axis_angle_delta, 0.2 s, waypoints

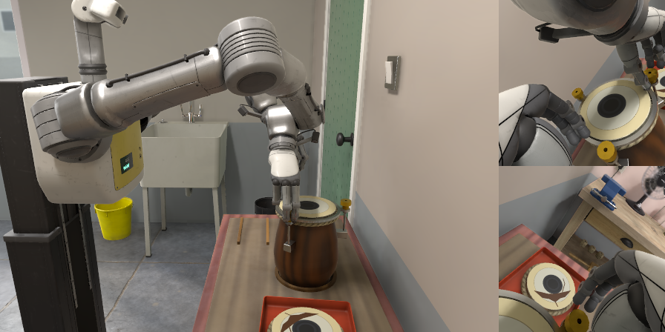R 541 -100 237, 0 0 -100, -1 -100 0, 44, tips 14 21 134, 26 80 135, 7 81 135, -11 43 70. L 540 97 288, -1 -10 -99, -82 57 -5, 46, tips 14 -20 134, 25 -82 135, 7 -82 135, -11 -45 65. Base. Camera 481 -928 595, -4 96 -28, 100 4 -1

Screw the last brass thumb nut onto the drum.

right position: 0.0 0.0 0.0; rotation: 0.00 0.00 1.00 24.0; gripper: 4.5; thumb: 0.0 -0.1 0.0; index: 0.0 0.0 -0.1; middle: 0.0 0.0 0.0; ring: 0.0 0.0 0.1
left position: -0.7 2.9 1.0; rotation: -0.67 0.17 0.73 9.0; gripper: 6.4; thumb: -0.2 1.0 0.0; index: 0.0 -1.0 0.0; middle: 0.0 -1.1 0.0; ring: 0.0 0.1 0.4
base: 0.0 0.0 0.0
